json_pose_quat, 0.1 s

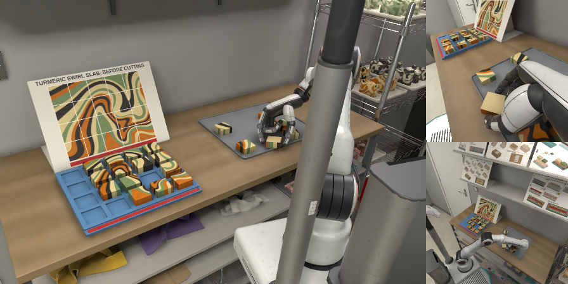R 530 -108 27, -56 30 -77, 56 82 -8, 34, tips 22 29 177, 22 107 178, 9 61 105, -14 57 94, -31 55 85. Base. Camera -507 507 724, 80 -29 -52, -32 -95 4
{"arm": {"position": [0.530, -0.108, 0.027], "rotation": [0.333, -0.290, -0.895, -0.062], "gripper": 0.034, "thumb": [0.022, 0.029, 0.177], "index": [0.022, 0.107, 0.178], "middle": [0.009, 0.061, 0.105], "ring": [-0.014, 0.057, 0.094], "little": [-0.031, 0.055, 0.085]}, "base": [0.000, 0.000, 0.000]}

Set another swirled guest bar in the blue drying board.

{"arm": {"position": [0.529, -0.108, 0.027], "rotation": [0.333, -0.290, -0.895, -0.061], "gripper": 0.028, "thumb": [0.022, 0.033, 0.177], "index": [0.021, 0.103, 0.178], "middle": [0.009, 0.062, 0.105], "ring": [-0.015, 0.057, 0.094], "little": [-0.029, 0.055, 0.085]}}
